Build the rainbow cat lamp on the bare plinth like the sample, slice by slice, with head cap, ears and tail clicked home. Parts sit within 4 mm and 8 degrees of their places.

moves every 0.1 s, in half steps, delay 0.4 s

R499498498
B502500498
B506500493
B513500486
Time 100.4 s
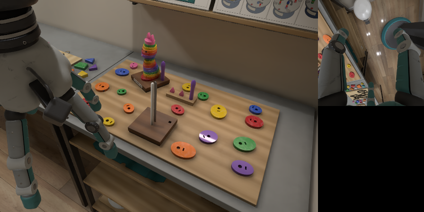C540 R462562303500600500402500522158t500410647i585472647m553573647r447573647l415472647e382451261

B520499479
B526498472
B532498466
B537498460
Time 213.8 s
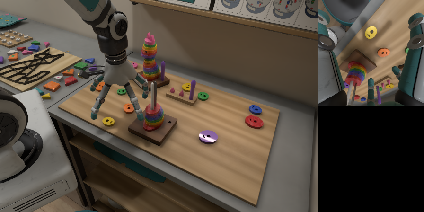C540 R472616393505600505566492575155t500382627i609464631m541556646r459556646l391464631e428481331

R494518502
R497504499
hold
hold
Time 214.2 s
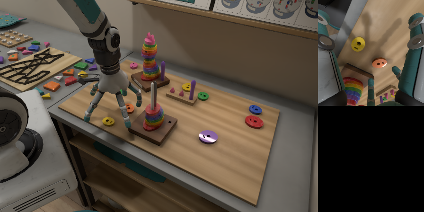C540 R466628399506600504574493567155t500382627i609464631m541556646r459556646l391464631e433484343

hold
hold
R501498497
hold
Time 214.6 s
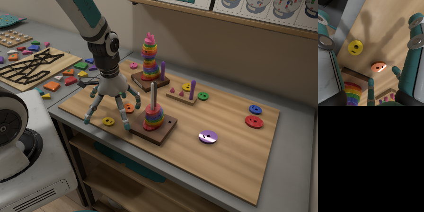C540 R465631400506600505574493567155t500382627i609464631m541556646r459556646l391464631e434484345

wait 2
R501514497
R501526497
R501526497
R501516497
R501508497
R499506498
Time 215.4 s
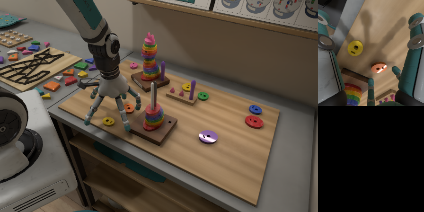C540 R465633400506600505574493567155t500382627i609464631m541556646r459556646l391464631e435485346

hold
hold
hold
Rm493491500r507490500
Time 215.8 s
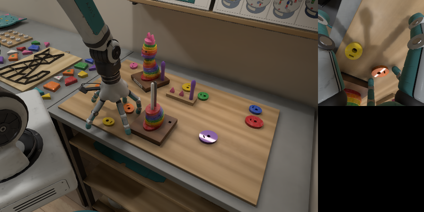C540 R465636400506600505574493567155t500382627i609464631m541556646r459556646l391464631e437486350

Rm492490500
R501498497m492490500r508490500
Rm493490499r507491500
Rm493490499r506492500
Rm493490499r506492500
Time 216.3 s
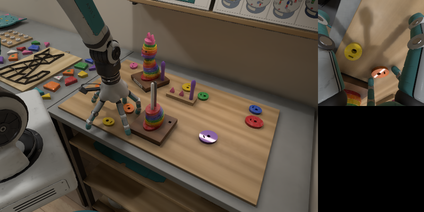C540 R465637400506600505574493567149t500382627i609464631m538553646r462552646l391464631e437487350

R498500496501500502500m495493500r506492500
Rm495496501r506492499
Rm494498502r508492499
Rm492500502r509491498
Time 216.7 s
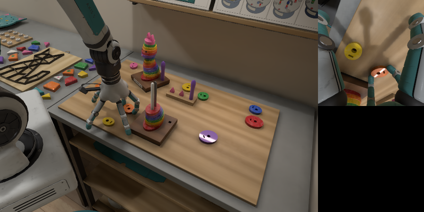C540 R465636400506600505574492567133t500382627i609464631m531541646r468544647l391464631e437487350

Rm490500501r511493498
Rm490500501r513495498
R501500497m493500500
R501484497498502501500
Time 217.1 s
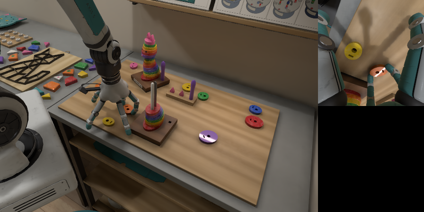C540 R465636400506600505574492567128t500382627i609464631m530537647r469538647l391464631e437486350

R503464497500506500500r512499499
R508442492499512498500r510501500
R511424485499520498500r508504500
R516410482502530499500m491498499r506506500
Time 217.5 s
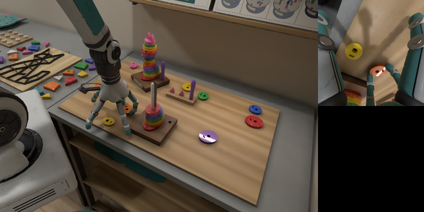C540 R465636399505600506574492567126t500382627i609464631m530539649r471534646l391464631e437486350

R520402481502538499500
R524400481501542497500
R526402480500544496500
R528402479500544496500
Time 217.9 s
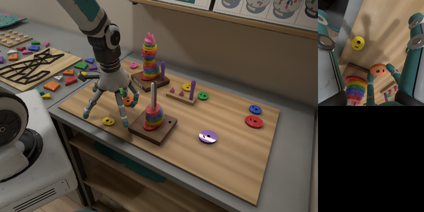C540 R467622398507600505581492557127t500382627i609464631m531540649r472536647l391464631e432483339

R532404478499544498500
R536408478499542498500
R538416477499538498500
R542434476499530498500
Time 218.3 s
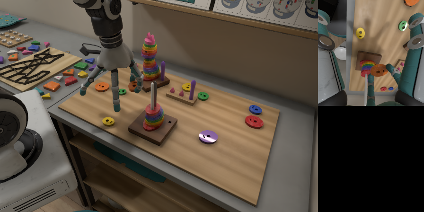C540 R473601394510599504595489529130t500382627i609464631m531540649r471540647l391464631e423480322

R545454472499522498500
R541484474499514498500
R533504480499508498500
R519510488
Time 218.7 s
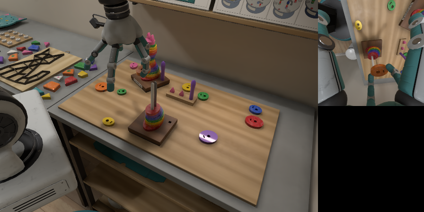C540 R480581389512599501599488499130t500382627i609464631m531540649r471540647l391464631e417480314

hold
hold
hold
R494510496504498509500
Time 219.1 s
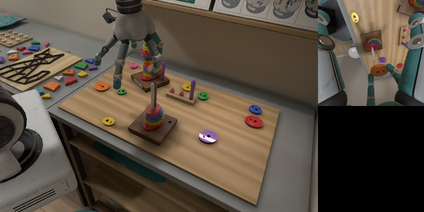C540 R488579384513599499599487489130t500382627i609464631m531540649r471540647l391464631e416480314

R491520495507496517500
R494524496505496513500
R498524496
R499522498
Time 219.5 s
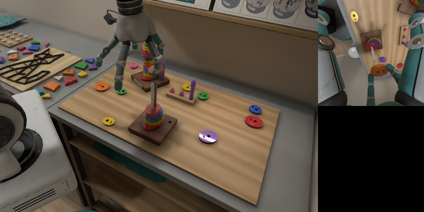C540 R488579384512599499599488490130t500382627i609464631m531540649r471540647l391464631e416480315

R499518498
R499516498
R501514497
R501514497
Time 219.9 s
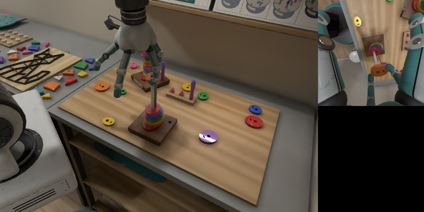C540 R487585384505600502600496492130t500382627i609464631m531540649r471540647l391464631e418480317

R501518497
R499532498
R499546498
R501558497
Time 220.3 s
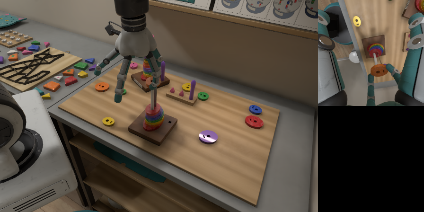C540 R487588384505600502600496492130t500382627i609464631m531540649r471540647l391464631e419480318

R501564497
R501558497
R499548498
R499536498
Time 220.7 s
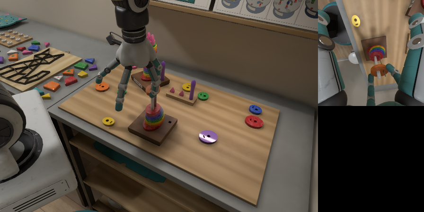C540 R486597384505600502600496492130t500382627i609464631m531540649r471540647l391464631e422480321

R499524498
R501514497
R501508497
hold
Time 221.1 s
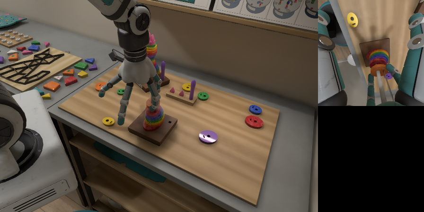C540 R487609384505600502600496492130t500382627i609464631m531540649r471540647l391464631e428480327

hold
Rm506508500r493509500
Rm508510500r493510500
Rm507510500r493510500
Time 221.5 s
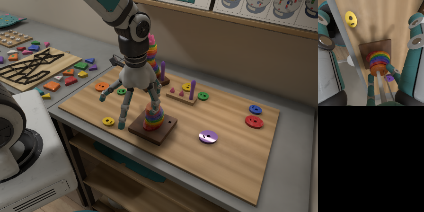C540 R487612384505600502600496492130t500382627i609464631m531540649r471540647l391464631e430481330

Rm505508499r494507499
Rm500502498r498502499
Rr500499499
Rm498498499
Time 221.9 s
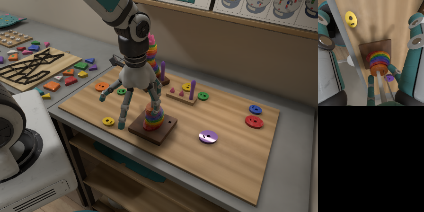C540 R487612384505600502600495492141t500382627i609464631m536547649r466548647l391464631e430481329

Rr501499500
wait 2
R483486501500504500500
R465474504500508500500
R445478508500514500500
R428496515500522500500
